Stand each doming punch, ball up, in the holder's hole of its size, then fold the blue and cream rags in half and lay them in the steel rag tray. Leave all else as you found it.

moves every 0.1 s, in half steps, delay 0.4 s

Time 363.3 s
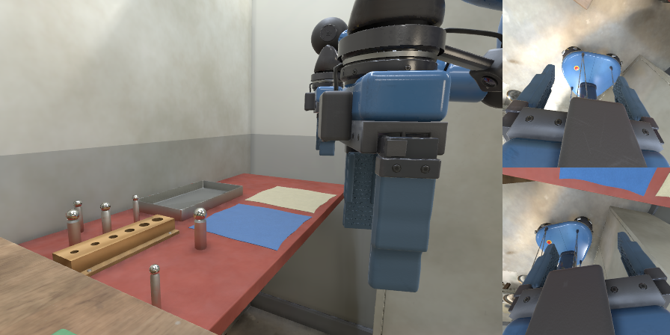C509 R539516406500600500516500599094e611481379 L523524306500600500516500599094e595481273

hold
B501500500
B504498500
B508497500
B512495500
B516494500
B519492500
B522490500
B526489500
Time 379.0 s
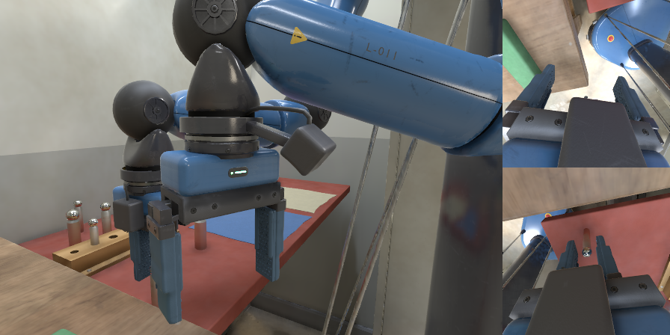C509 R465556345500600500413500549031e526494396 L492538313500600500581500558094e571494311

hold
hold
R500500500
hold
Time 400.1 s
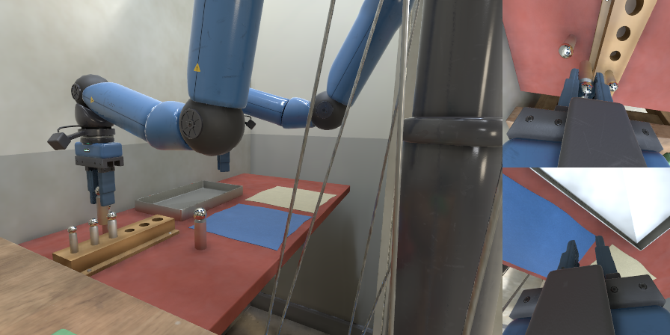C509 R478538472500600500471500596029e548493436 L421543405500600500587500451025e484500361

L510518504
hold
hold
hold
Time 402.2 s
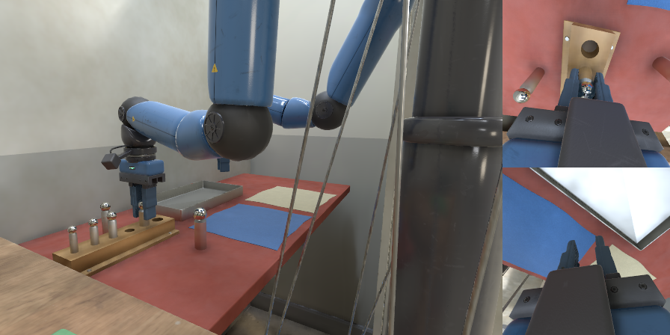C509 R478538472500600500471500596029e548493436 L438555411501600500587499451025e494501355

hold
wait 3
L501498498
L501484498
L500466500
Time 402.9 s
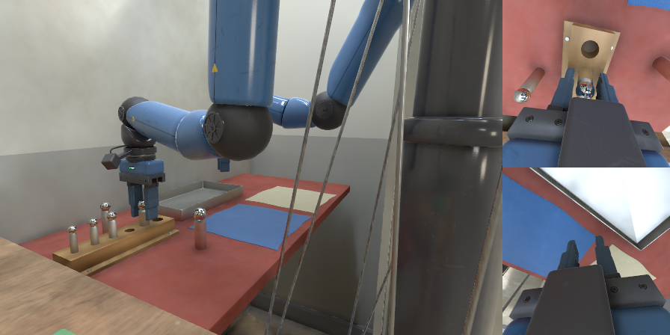C509 R478538472500600500471500596029e548493436 L438555411501600500587499451040e494501355

L497442501
L489426502
L457442508
L424472511
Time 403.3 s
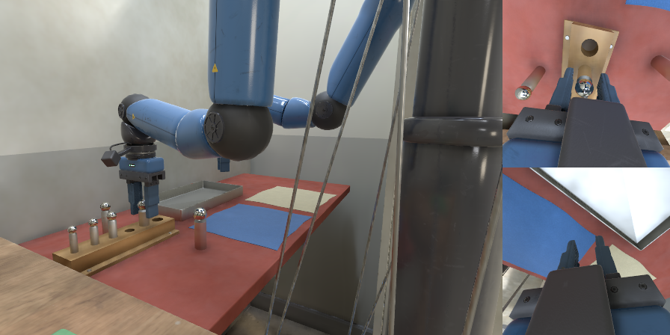C509 R478538472500600500471500596029e548493436 L438552411500600500587500451040e495501355

L410496514500500500500
L413510513
L434510510
L459506505
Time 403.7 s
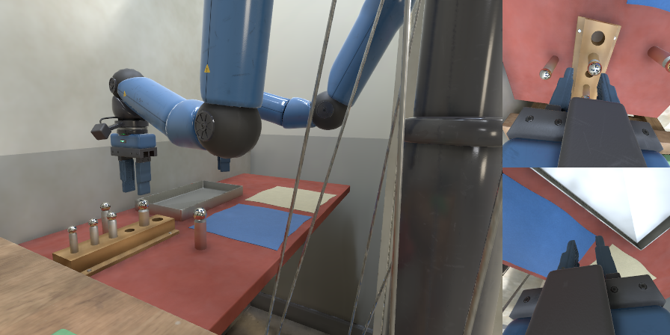C509 R479538472500600500471500596029e548493436 L431540412500600500587500451040e490501359

L482502503
hold
hold
L500500500
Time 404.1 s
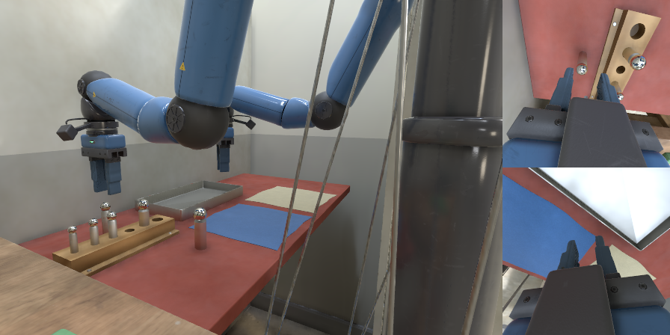C509 R478539472500600500471500596029e548493436 L415541415501600500587499451040e478498367

L500502500
L501514498
L501532498
L504552498
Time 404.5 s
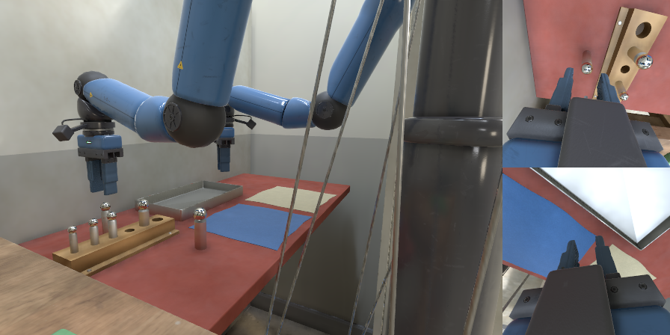C509 R478538472500600500471500596029e548493436 L414541415500600500587500451040e476498368

L504562498
L503552499
L500536500500500500472
L500518500
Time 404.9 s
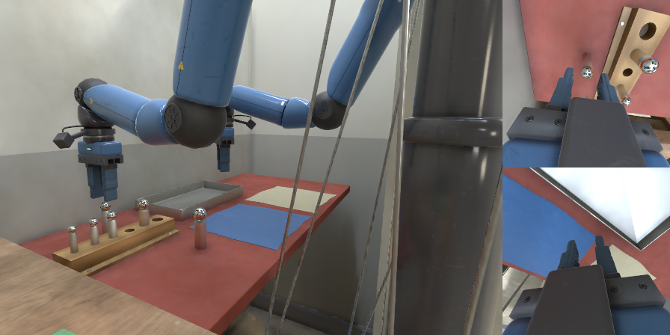C509 R478538472500600500471500596029e548493436 L413547415500600500587500451040e477498368

L500506500
hold
hold
hold
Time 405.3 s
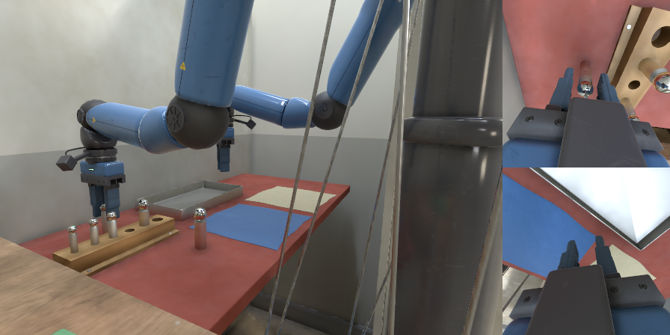C509 R478538472500600500471500596029e548493436 L414557414501600500587499451040e478498367

hold
hold
hold
L501486498
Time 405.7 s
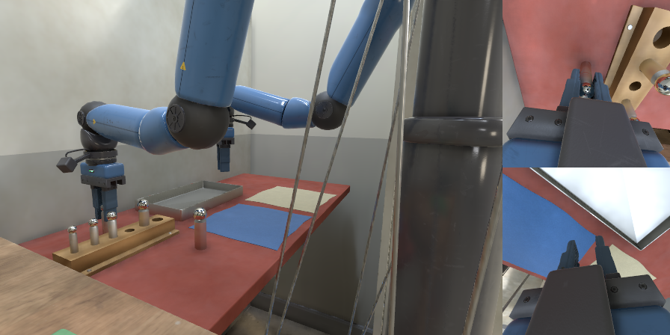C509 R478538472500600500471500596029e548493436 L414557414500600500587500451022e478498367

L505468496
L516446489
L531428482
L539420475
L542420472500500500500
L554438463504500505500
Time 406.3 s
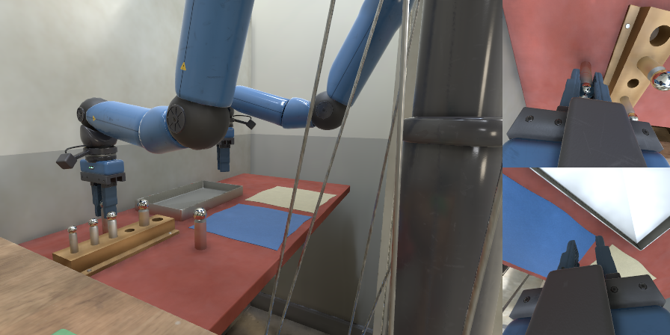C509 R478538472500600500471500596029e548493436 L414554414500600500587500451021e478498366

L565466458505500508500
L552516467500500500500
L528554482495500492500
L510556492
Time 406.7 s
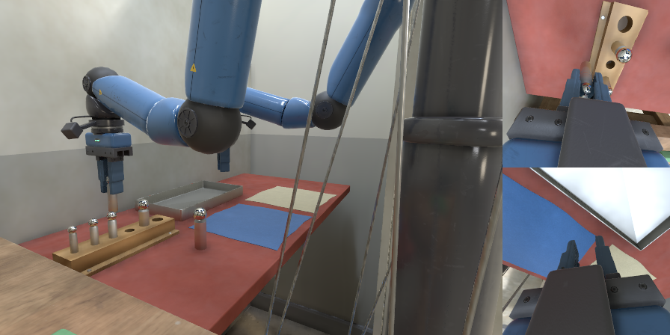C509 R478538472500600500471500596029e548493436 L422538409500600500587500451021e484500363

L501540498
L499518502
hold
hold
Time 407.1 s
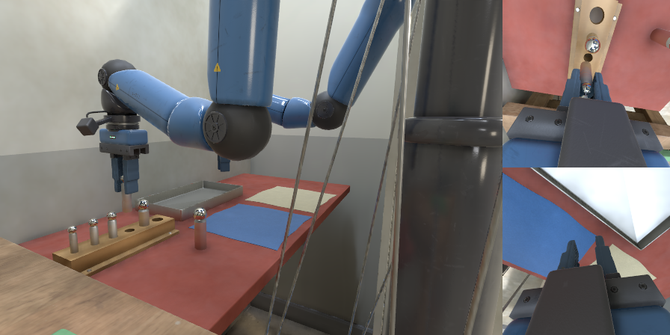C509 R479538472500600500471500596029e548493436 L432540402499600501587501451021e494501355

L501498498
L501500498
L501508498
L501514498
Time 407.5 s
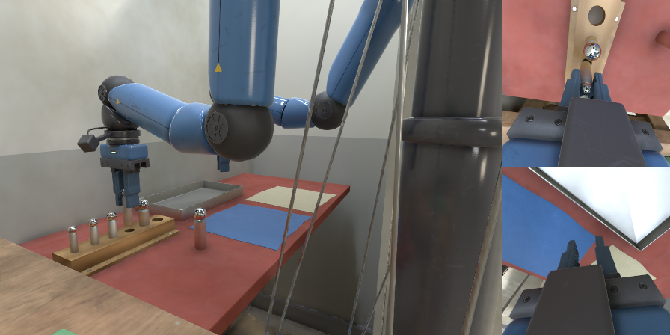C509 R478538472500600500471500596029e548493436 L432545402500600500587500451021e495501354

L503516499
L503516499
L501520498
L500524500
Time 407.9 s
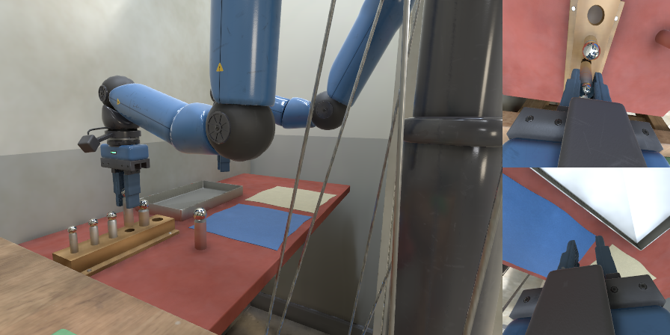C509 R478538472500600500471500596029e548493436 L433546402500600500587500451021e495501354

L500526500
L500522500
L501512498
hold
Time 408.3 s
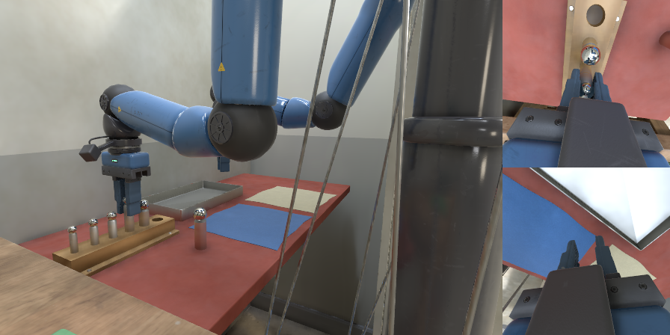C509 R478538472500600500471500596029e548493436 L433550402500600500587500451021e496501354

hold
hold
hold
L500500500498500499515
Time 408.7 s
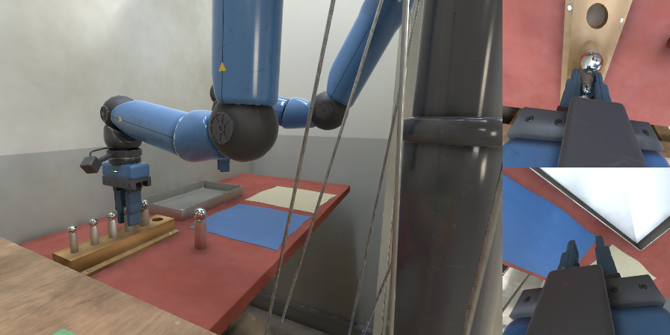C509 R478538472500600500471500596029e548493436 L433555402500600500587500451021e496501353

hold
hold
hold
hold
hold
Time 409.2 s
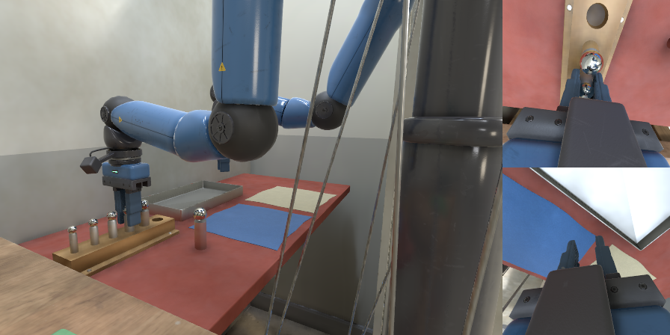C509 R478538472500600500471500596029e548493436 L433555402500600500587500451021e496501353

L502488501
L502472501
L503446499
L506418499
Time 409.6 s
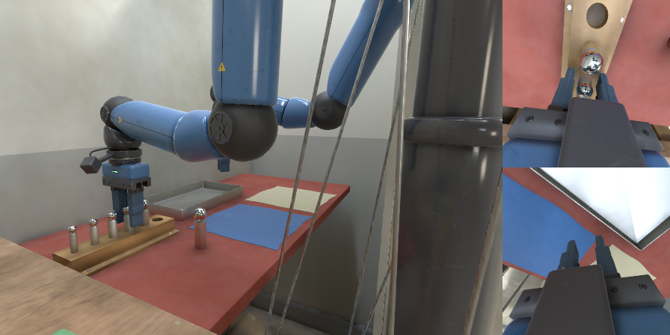C509 R478538472500600500471500596029e548493436 L433555402500600500587500451036e496501353

L527416498502500501511
L563438498503500502500
L593468495
L606494494498500499500
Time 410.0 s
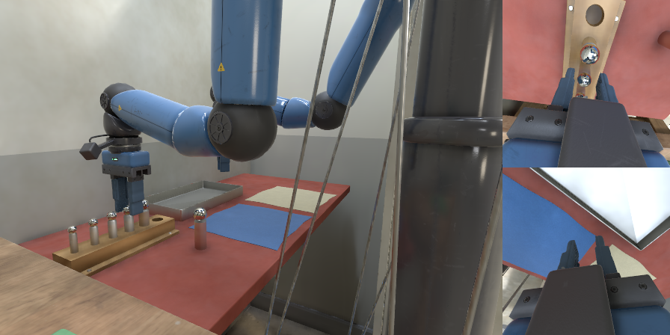C509 R478538472500600500471500596029e548493436 L433546402500600500587500451036e496501354

L609512494497500498500
L606522494
L589522495499500497500
L564516496
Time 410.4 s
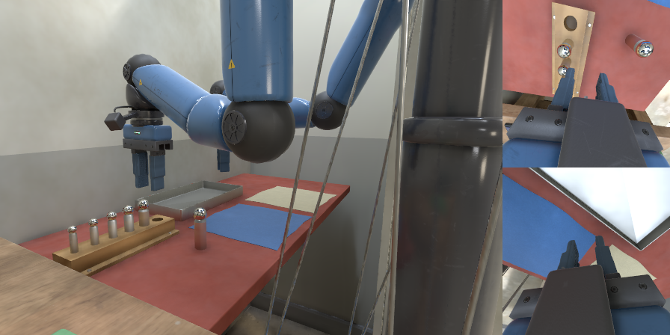C509 R478538472500600500471500596029e548493436 L448535401499600501587502451043e501501348

L540510497
hold
hold
hold
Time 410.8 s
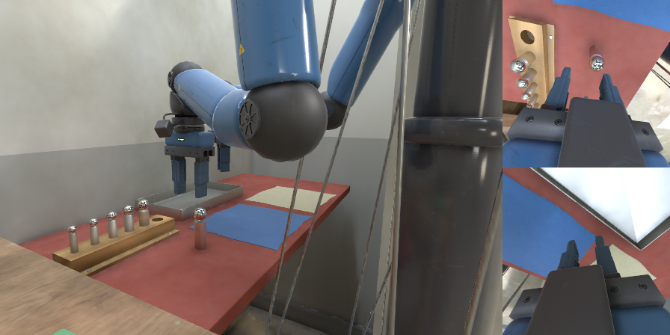C509 R478538472500600500471500596029e548493436 L469539400499600500587500451047e508498334

L500516500
L500536500
L502554501
L502566501
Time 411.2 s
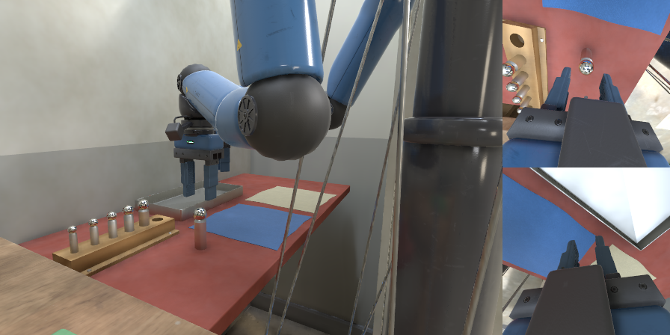C509 R478538472500600500471500596029e548493436 L472540400500600500587500451047e508497330

L501556498
L501538498500500500472
L500520500
hold
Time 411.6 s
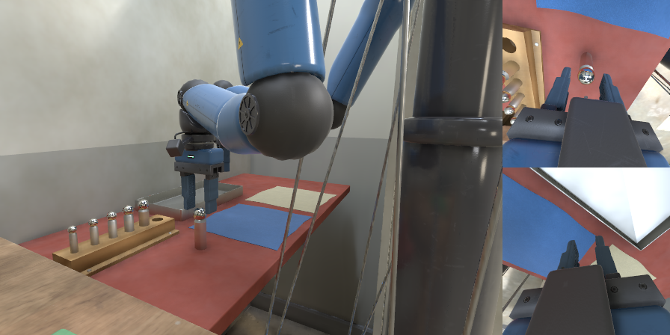C509 R478538472500600500471500596029e548493436 L472549400500600500587500451047e508497330

L500500500
hold
hold
hold
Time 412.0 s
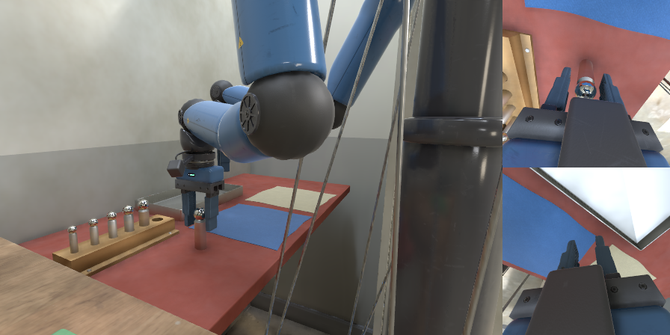C509 R478538472500600500471500596029e548493436 L472557400500600499587500451046e508497329

hold
L497484501
L493464503
L479440515
L465420525502500501500
L457410530503500502500
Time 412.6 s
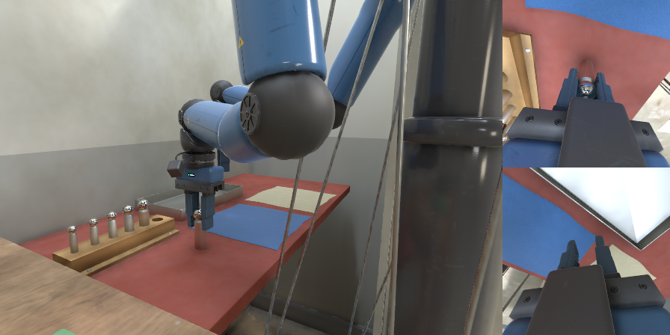C509 R478538472500600500471500596029e548493436 L472556400500600500587500451028e508497329

L457410527507500504500
L458412525514500511500
L456418524521500516500
L446440532519500515500
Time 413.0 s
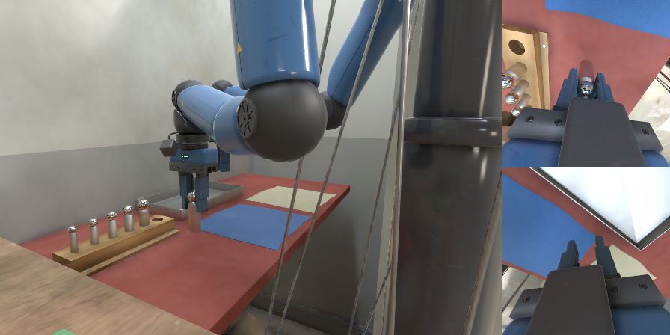C509 R478538472500600500471500596029e548493436 L468545403500600500587500451028e507498334

L433468542511500509500
L432512547496500500500
L444554543485500490500
L466580528481500485500
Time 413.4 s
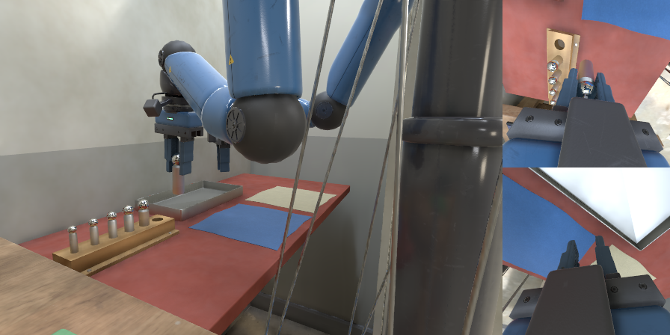C509 R478538472500600500471500596029e548493436 L458526409493599510587511451028e504500342

L487586513481500485500
L499570502488500492500
L504544498497500498500
L504520498
